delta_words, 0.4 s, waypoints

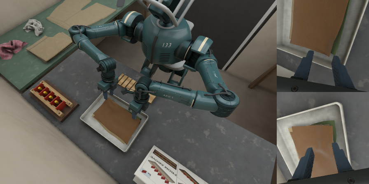R -197 677 366, -18 95 -25, 54 31 78, 37. L -36 676 249, -19 95 -26, 54 32 78, 38. Base. Camera 1576, -3 87 49, 100 4 0

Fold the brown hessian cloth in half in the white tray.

R left 5 up 35 near 17 tipaway 7 tipright 5 open 15 L left 3 up 36 near 18 tipaway 7 tipright 5 open 14 B500500500
